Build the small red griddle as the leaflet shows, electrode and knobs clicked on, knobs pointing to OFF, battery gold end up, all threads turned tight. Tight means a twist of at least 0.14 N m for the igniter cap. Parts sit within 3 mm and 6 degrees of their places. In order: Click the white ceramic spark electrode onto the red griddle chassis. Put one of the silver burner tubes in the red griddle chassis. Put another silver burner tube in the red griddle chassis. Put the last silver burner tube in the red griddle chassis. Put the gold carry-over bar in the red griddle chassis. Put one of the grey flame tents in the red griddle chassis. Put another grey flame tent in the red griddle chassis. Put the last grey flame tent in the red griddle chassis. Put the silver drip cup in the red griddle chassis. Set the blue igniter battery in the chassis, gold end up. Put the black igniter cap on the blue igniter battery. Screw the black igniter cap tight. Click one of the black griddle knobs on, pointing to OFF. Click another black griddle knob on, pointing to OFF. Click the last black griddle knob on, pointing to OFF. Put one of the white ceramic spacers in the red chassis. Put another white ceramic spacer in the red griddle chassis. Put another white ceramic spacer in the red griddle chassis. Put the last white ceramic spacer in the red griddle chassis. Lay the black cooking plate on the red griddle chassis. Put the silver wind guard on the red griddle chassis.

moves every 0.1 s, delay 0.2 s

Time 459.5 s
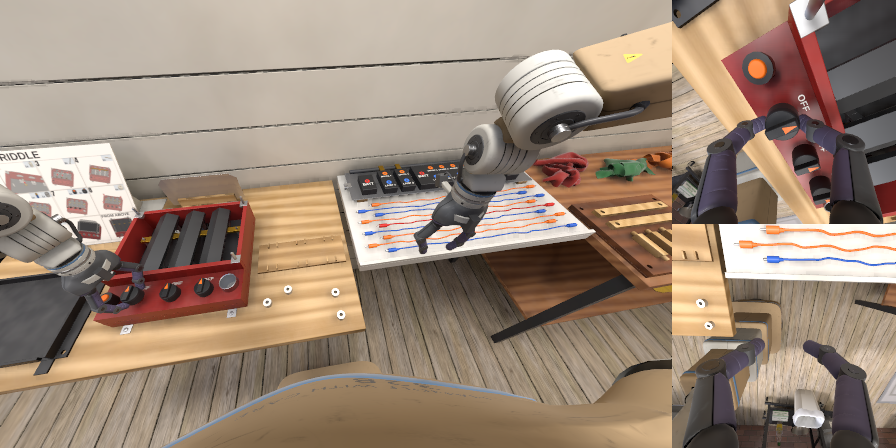C551 R556600317500600499599500515045t500469646i500530646e601505300 L378631302500600499524501597030t500522645i500475646e369532258

L501504499
L501503499
L501501499
L501498499
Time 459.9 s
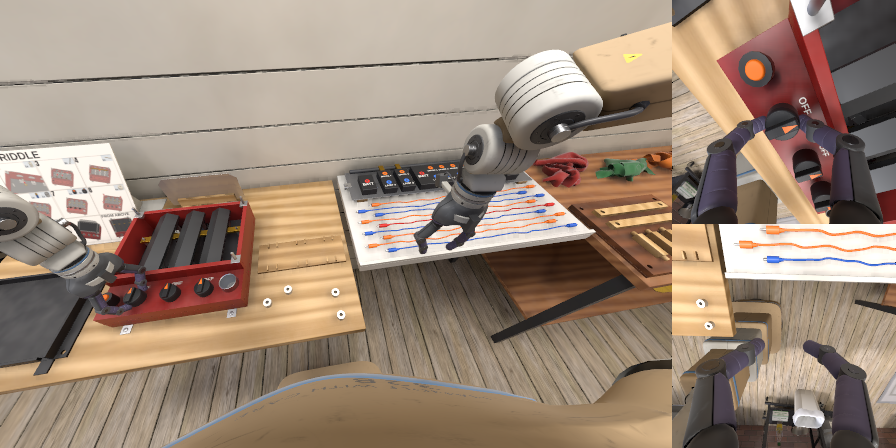C551 R556600317500600499599500515045t500469646i500530646e601505300 L378632302500600499524501597030t500522645i500475646e369533258

hold
hold
hold
hold
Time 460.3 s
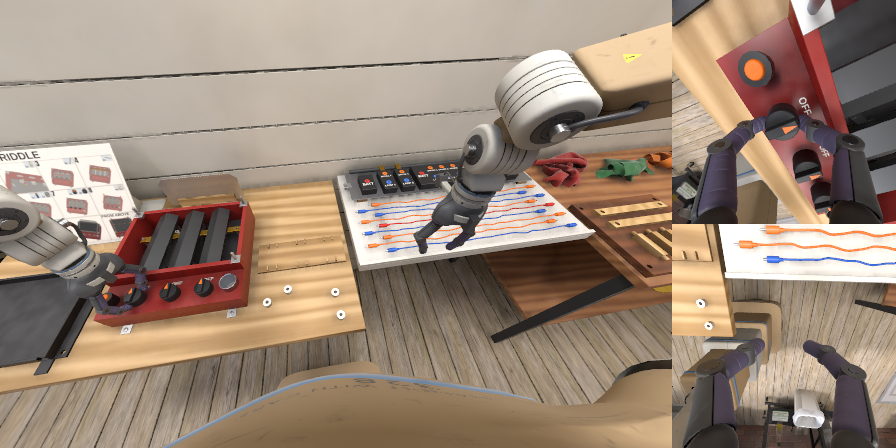C551 R556600317500600499599500515045t500469646i500530646e601505300 L378632302500600499524501597030t500522645i500475646e369533258

hold
L501503499t500470485i500545474
L501507499t500460476i500556459
L501510499t500459475i500557457
L501513499i500557457
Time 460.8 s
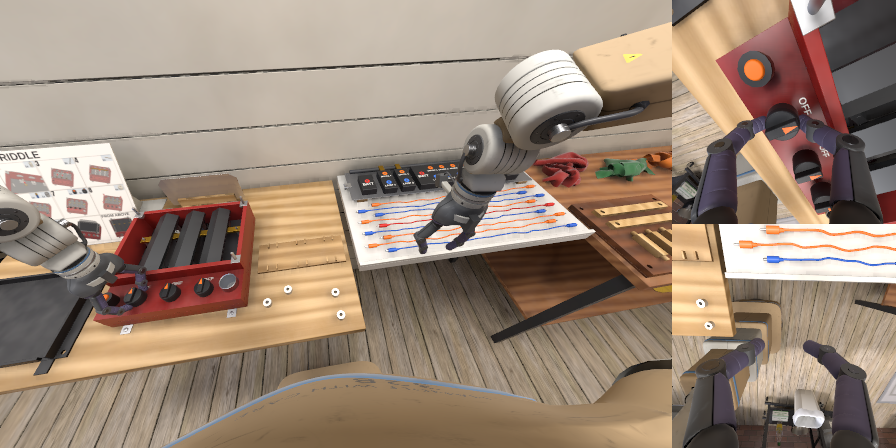C551 R556600317500600500599500515045t500469646i500530646e601505301 L378633302500600499524501597029t500521645i500475646e369533258

L501513498t500460475i500557458
hold
L501507498e500509500
L501503497
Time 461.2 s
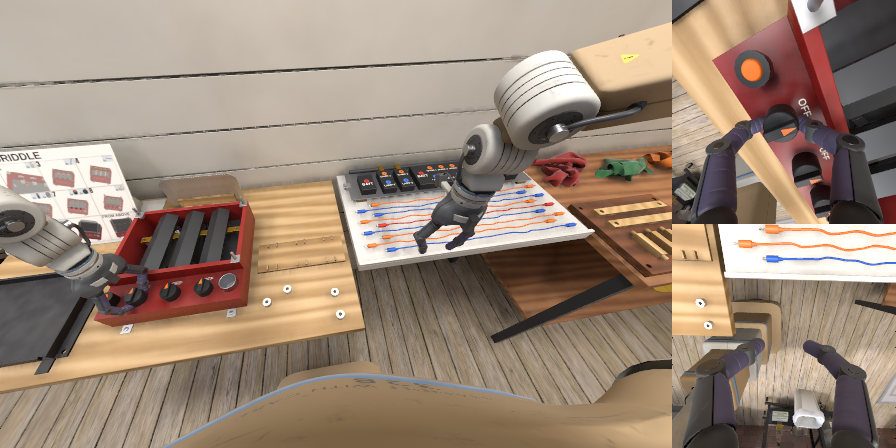C551 R555600318499600499599501515045t500469646i500530646e600505301 L377634303499600499524501597029t500519644i500474645e369534260

L501499497
L501496497
L501495498
L501496498
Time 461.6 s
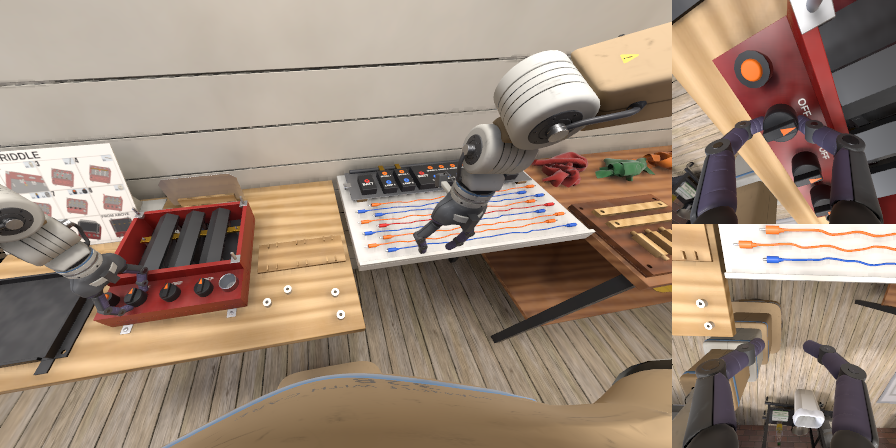C551 R556600318500600499599500515045t500469646i500530646e601505300 L378633302500600499524501597029t500520644i500474645e369534258

hold
hold
hold
L501498499
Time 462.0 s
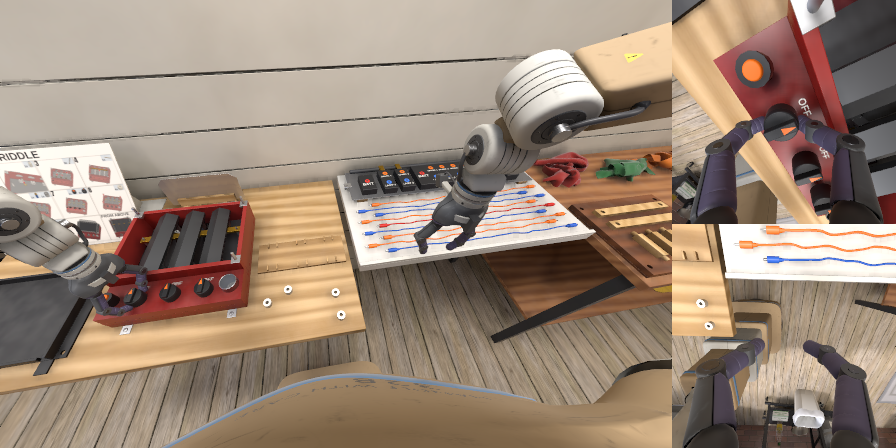C551 R556600317500600499599500515045t500469646i500530646e601505300 L378633302500600499524501597029t500520644i500474645e369534257

hold
hold
hold
L501498499
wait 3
Lt500470485i500546475
Lt500491497i500516496
Lt500501500i500499500
Lt500503500i500497500
Lt500506500i500496500
Lt500508500i500495500
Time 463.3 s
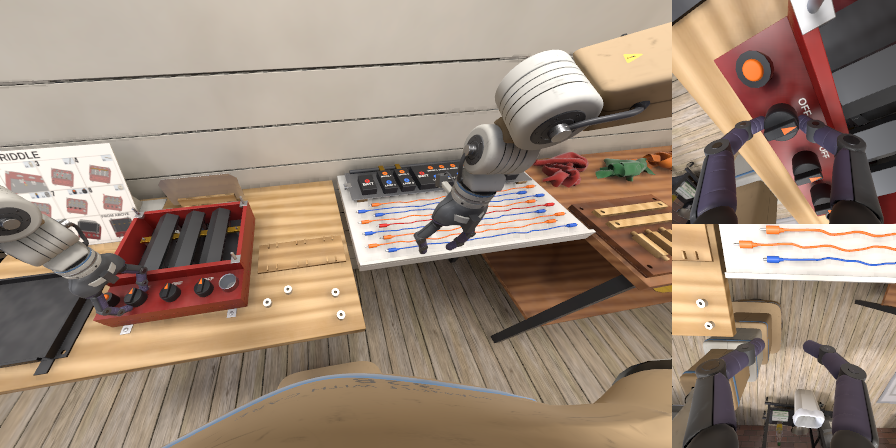C551 R556600317500600499599500515045t500469646i500530646e601505300 L378633302500600499524501597036t500524645i500471646e369534258

Lt500507501
Li500499500
L501494499t500503501
L501478499t500503501
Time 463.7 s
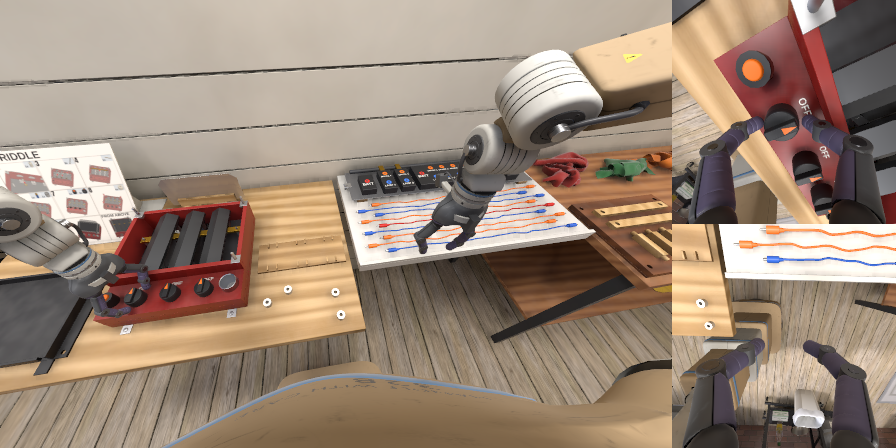C551 R556600317500600499599500515045t500469646i500530646e601505300 L378633302500600499524501597046t500530645i500468646e369534258

L503462498t500497501i500504501
L513457499500504501500
L525463499501508501500t500495500i500504500
L540477500501513502500t500494499i500508499
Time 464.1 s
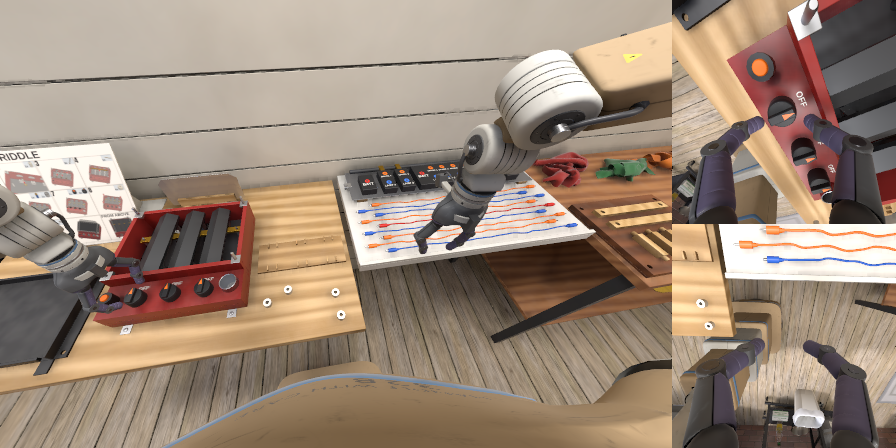C551 R556600317500600499599500515045t500469646i500530646e601505300 L381620302499600500527500596041t500528646i500471647e368529255

L550489500502516503500t500486496i500521494
L555497500502518503500t500501500i500501500
L556499500502519502500t500504501e522494529
L556499500502519502500t500507502i500490503
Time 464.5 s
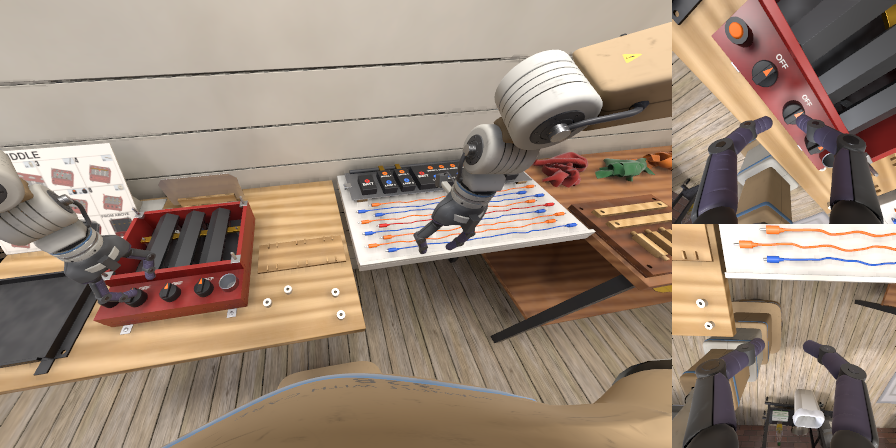C551 R556600317500600499599500515045t500469646i500530646e601505300 L397616303496600503545499589019t500519644i500484644e372526261

L556498500502519502500
L556499500502519502500t500501500
L555499500503518502500e540491532
L556499500503518502500e547487531
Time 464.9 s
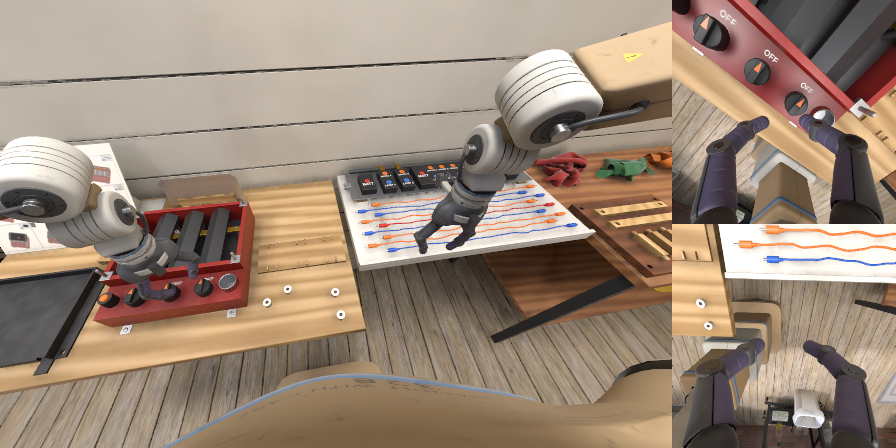C551 R556600317500600499599500515045t500469646i500530646e601504300 L422616303493599508570499572035t500526646i500474647e383523274

L555499500503519502500e549491528
L550503499502519502500e545500523
L545509499502517502500
L536519500502513502500
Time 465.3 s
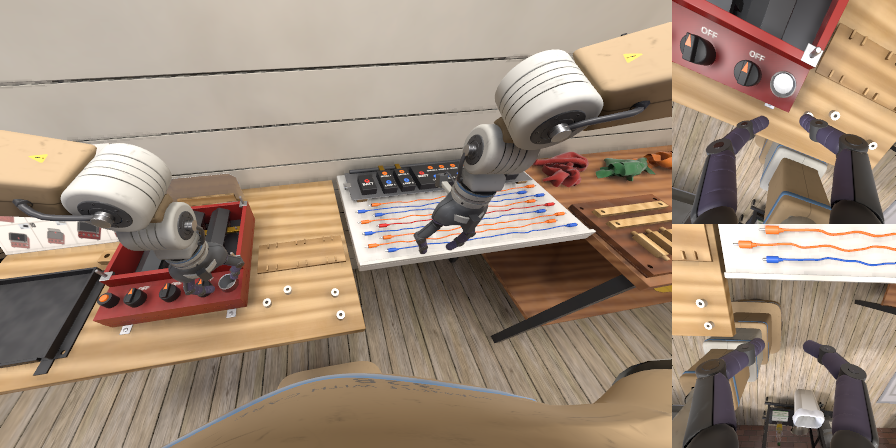C551 R556600317500600499599500515045t500469646i500530646e600504300 L444617304492599513586500551036t500527646i500474647e402520285

L527528500502509501500
L515535499
L507539499
L501538498
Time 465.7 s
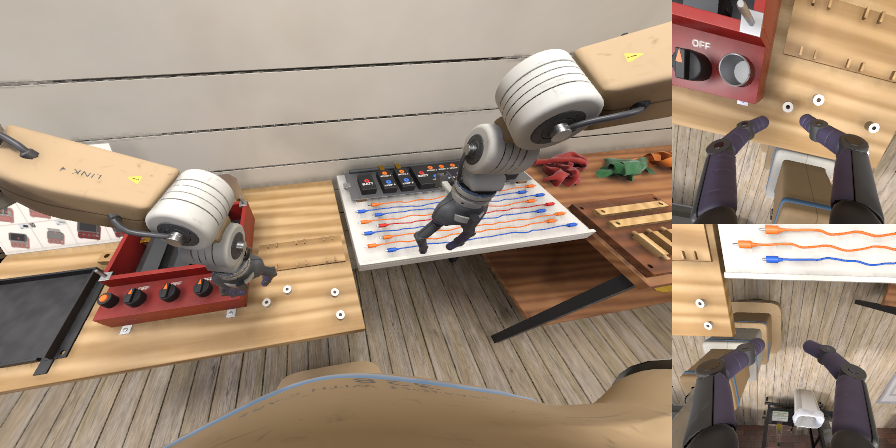C551 R555600317500600499599501515045t500469646i500530646e600504300 L453627304492598516591501541036t500527646i500474647e415528291

L499530498
L499517498
hold
hold
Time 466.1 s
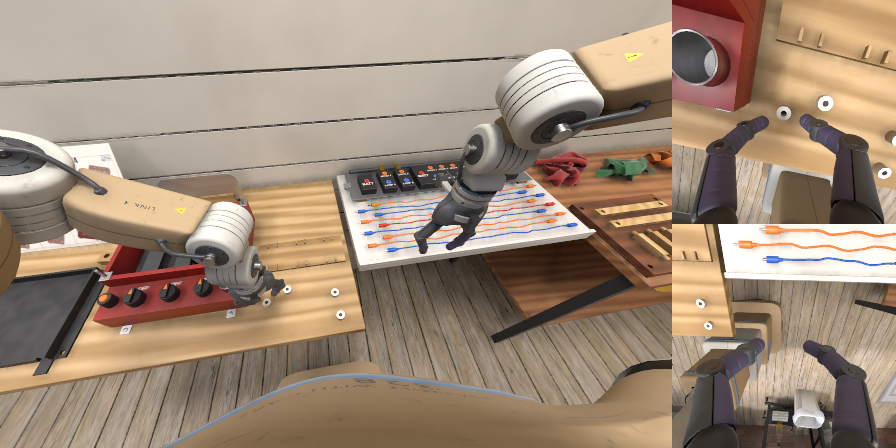C551 R556600317500600499599501515045t500469646i500530646e601504300 L454640304492598516591500542036t500527646i500474647e417538292

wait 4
L499499499
L498499499
hold
hold
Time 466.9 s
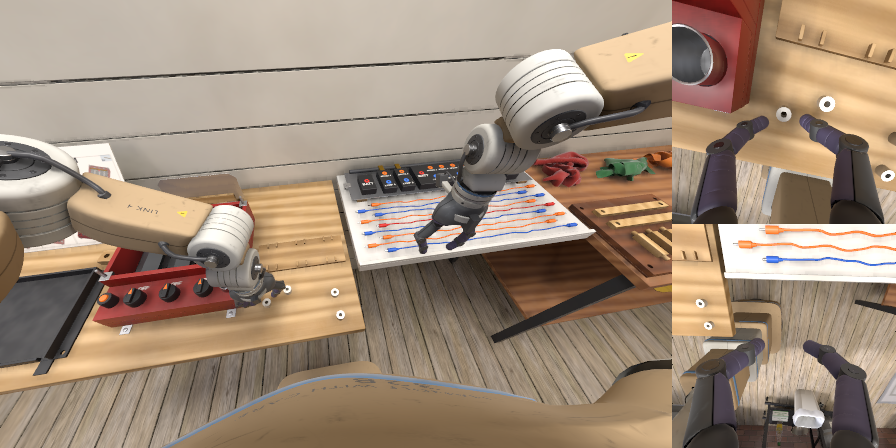C551 R556600317500600499599501515045t500469646i500530646e601504300 L454640304493598516591500542036t500527646i500474647e417538292

hold
L499507499500501500500
L500515499
L500519499
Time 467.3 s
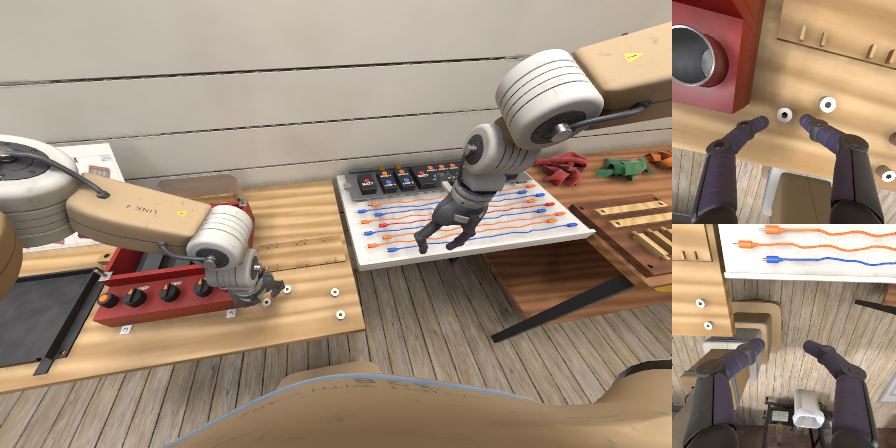C551 R556600317500600499599501515045t500469646i500530646e601504300 L454640304493598516591500542036t500527646i500474647e417539292

L500518499
L499511499
hold
hold
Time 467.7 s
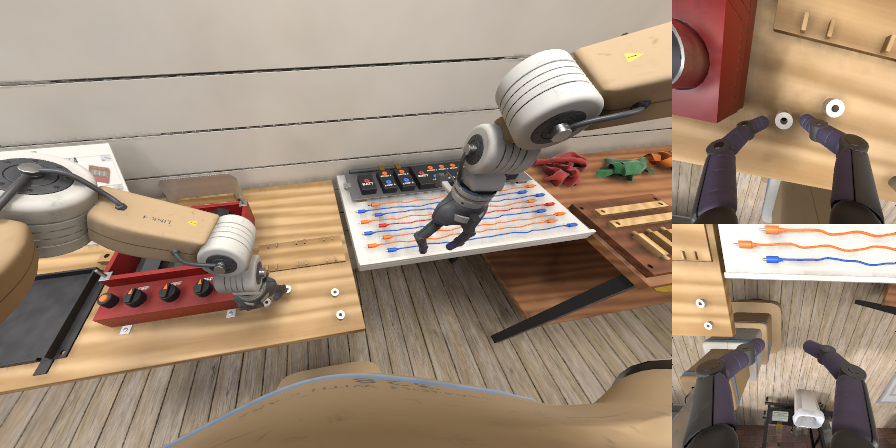C551 R556600317500600499599501515045t500469646i500530646e601504300 L454648304492598516591500541036t500527646i500474647e418545291

Lt500495500i500505500
hold
Lt500495500i500505500
Lt500495500i500505500
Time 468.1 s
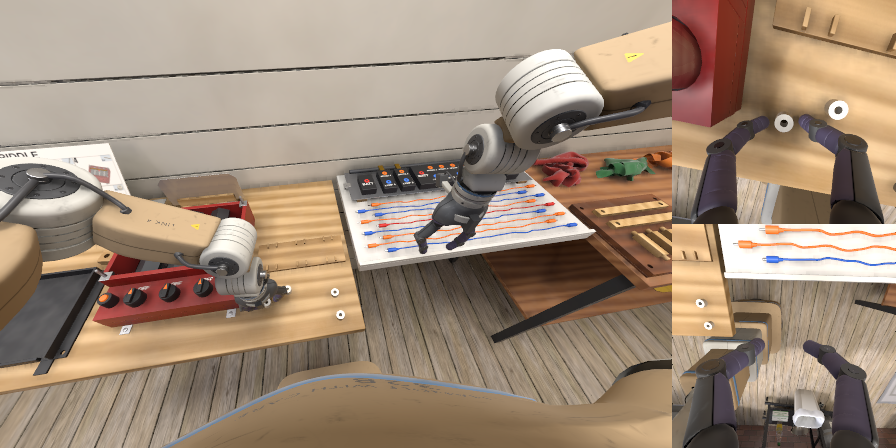C551 R556600317500600499599501515045t500469646i500530646e601504300 L454648304493598516591500541029t500523646i500477647e418545292

Lt500495500i500505500
Lt500495500i500505500
Lt500495500i500505500
Lt500499500i500502500
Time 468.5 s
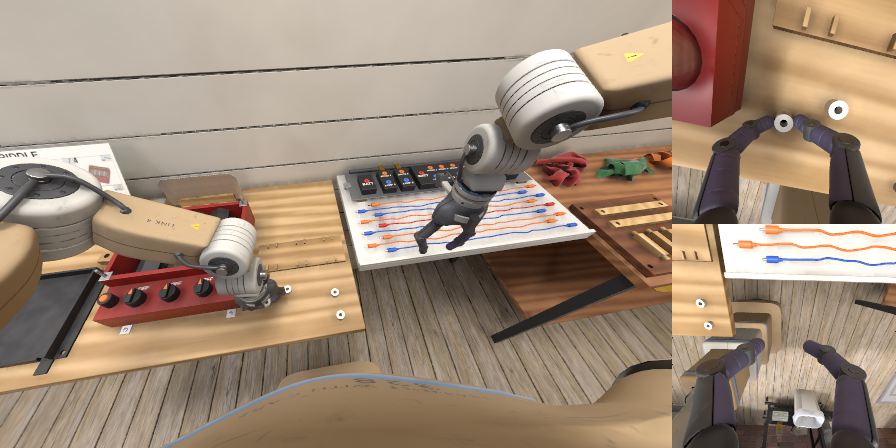C551 R556600317500600499599501515045t500469646i500530646e601504300 L454648304493598516591500541019t500517646i500482647e418545292

Lt500494498i500511496
Lt500489495i500519492
Lt500484492i500524488
Li500523490
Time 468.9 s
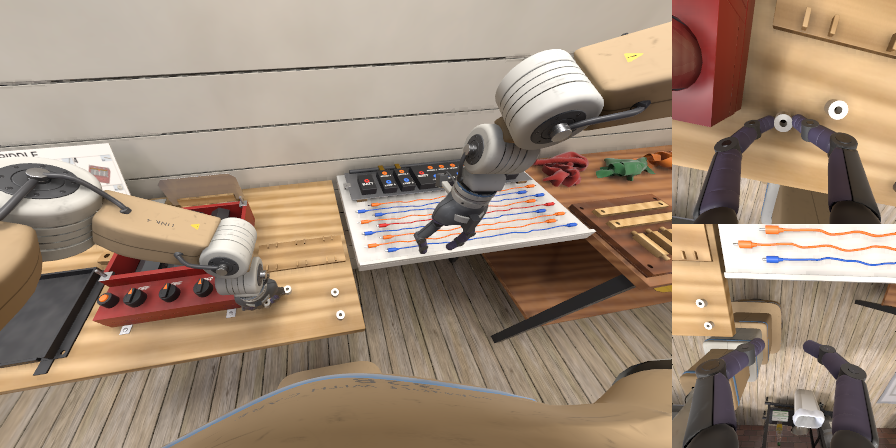C551 R556600317500600499599501515045t500469646i500530646e601504300 L454648304493598516591500541015t500516646i500484646e418545291

Lt500484493i500524489
hold
hold
L499481499
L499461499
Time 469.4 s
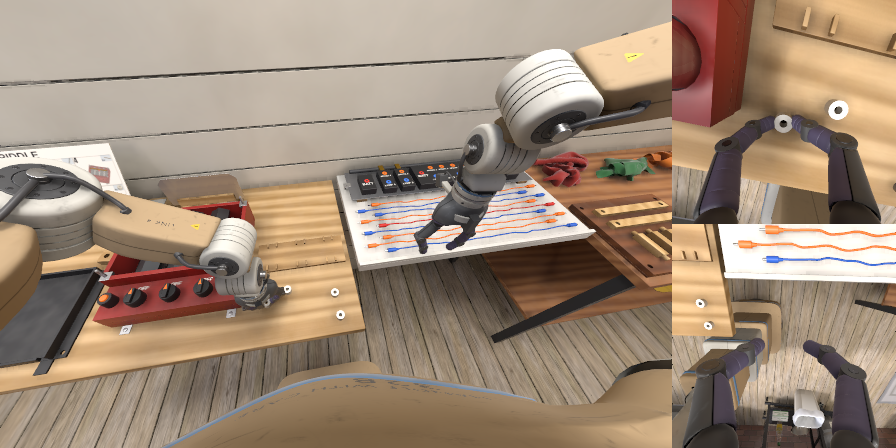C551 R556600317500600499599501515045t500469646i500530646e601504300 L454648304493598516591500541014t500515645i500484646e418545291

L500446499
L499443498499500500500
L496440499
L489443500e486455490
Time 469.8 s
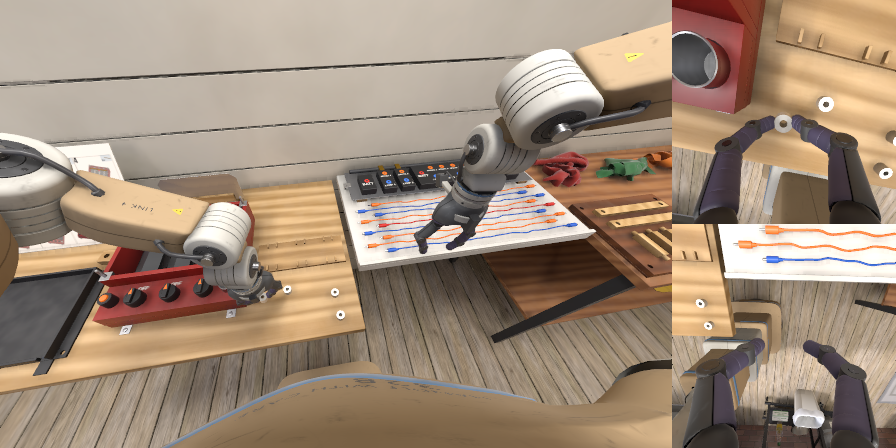C551 R556600317500600499599501515045t500469646i500530646e601504300 L454633304493598516591500541014t500515645i500484646e415531291

L474452501500498500500e476455483
L459465502500497500500
L448480503499496500500
L442491504499495500500
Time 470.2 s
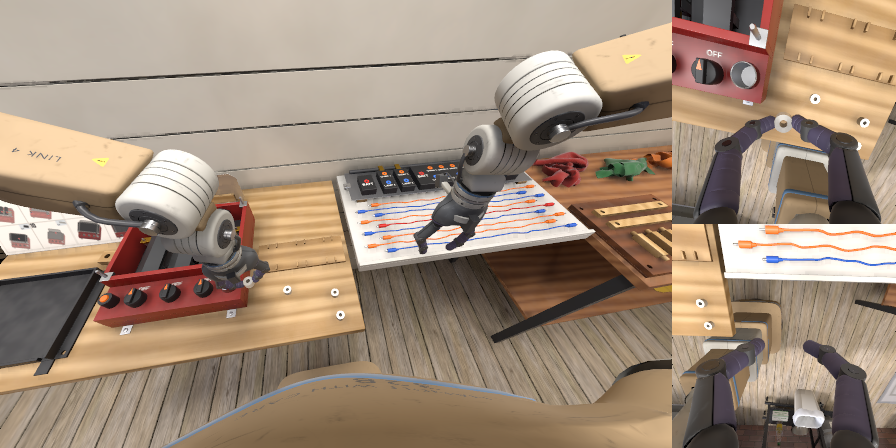C551 R555600317499600499599501515045t500469646i500530646e600505300 L447612305493598516591499542014t500515645i500484646e404515285

L442498504500495500500
L441499505500495501500
L442499504500496501500
L441499504500496501500
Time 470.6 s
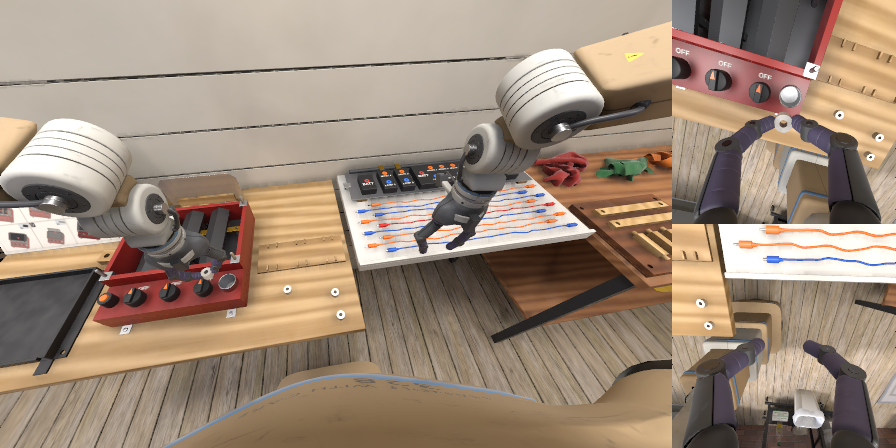C551 R556600317500600499599501515045t500469646i500530646e601504300 L422609307492599515587499548014t500515645i500484646e386515274

L442499504500495500500
L442499504500495501500
L441498505501495501500
L443498505501496501500
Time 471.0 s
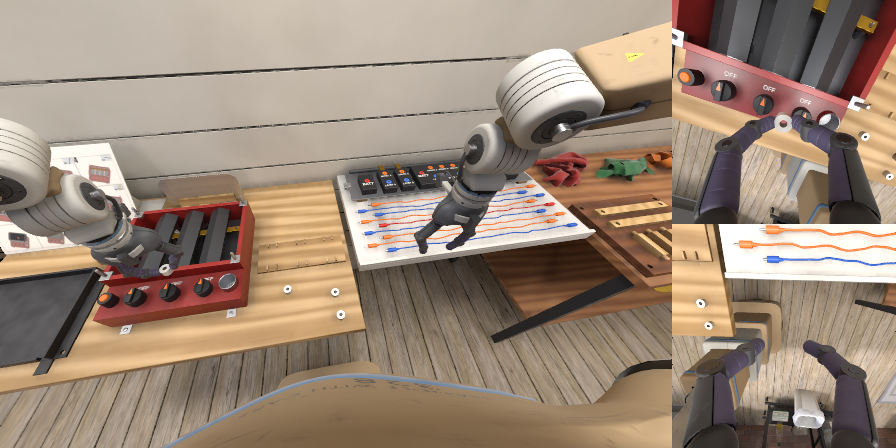C551 R556600317500600499599501515045t500469646i500530646e601504300 L400609309492599514585499553014t500515645i500484646e373518261

L443498505500496501500
L442499504500496501500
L443499504501495501500e496502494
L447500505501496501500e499504500
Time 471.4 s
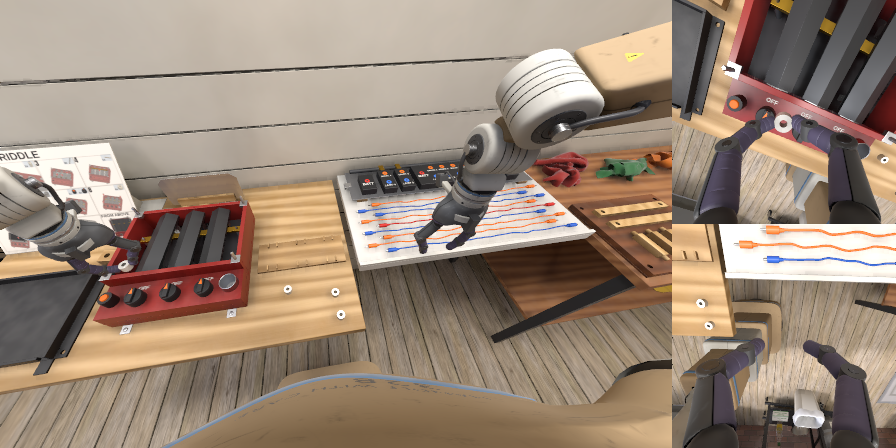C551 R556600317500600499599500515045t500469646i500530646e601504300 L373609312491599513581500559014t500515645i500484646e368521253

L461509504501497501500e500511505
L476519501500498501500e500519507
L491516500
hold
